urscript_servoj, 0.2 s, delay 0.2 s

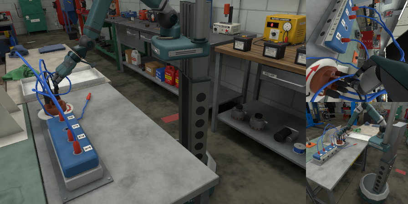R joints -23 42 106 -24 -58, 663 232 1035, 63 -29 -72, 42 91 1, 1, tips 14 33 123, 16 53 125, 7 46 63. Torso joints 767. Base. Camera 415 1296 1414, -17 -88 -45, -98 21 -5
servoj([-0.3982, 0.7325, 1.8585, -0.4117, -1.0037])
rq_move(252)
set_thumb([0.014, 0.033, 0.123])
set_index([0.016, 0.053, 0.125])
set_middle([0.007, 0.046, 0.063])
set_torso([0.767])
set_base([0.000, 0.000, 0.0000])

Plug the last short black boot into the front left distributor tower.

servoj([-0.3983, 0.7955, 1.8423, -0.4811, -0.9236])
rq_move(255)
set_thumb([0.021, 0.062, 0.110])
set_index([0.023, 0.023, 0.108])
set_middle([0.007, 0.045, 0.062])
set_base([0.000, 0.000, -0.0001])
